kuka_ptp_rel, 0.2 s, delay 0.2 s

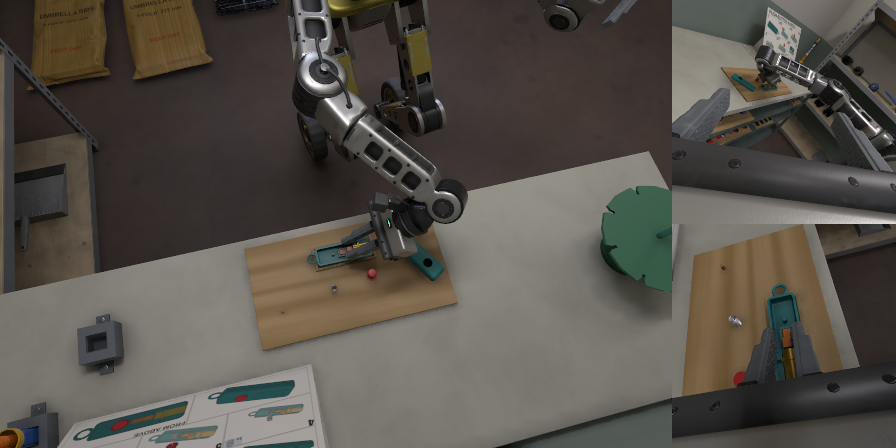R joints 90 19 -101 50 -123 111 124, 572 -335 45, -11 -75 -65, -99 15 -1, 18. L joints 37 30 19 129 -82 88 16, 376 174 291, 43 -89 -13, -81 -45 39, 110. Torso joints 236. Camera 788 -470 869, -31 14 -94, 38 92 2

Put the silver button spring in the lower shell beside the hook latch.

R: PTP_REL {A1 1.33, A2 3.69, A3 -1.00, A4 7.47, A5 -1.90, A6 -2.77, A7 -2.53}
R: GRIP(36.3)
